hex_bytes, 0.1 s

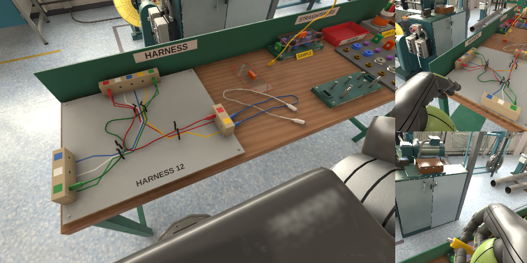R 278 -14 583, -36 91 23, 41 -6 91, 0, tips 18 36 105, 19 57 107, 7 45 62, -10 43 55, -22 42 51. L -564 228 96, 60 79 -12, -29 8 -95, 96, tips 15 12 123, 21 -106 124, 4 -106 125, -13 -107 122, -28 -104 102. Base. Head -23 57. Camera 486, 0 84 55, 100 0 0

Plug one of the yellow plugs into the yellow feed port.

88981172F7A783E7F4FFF800800800800800800800800800800800800800800800800800800800800800000800800800800800800800800800800800800800800800800800800800800
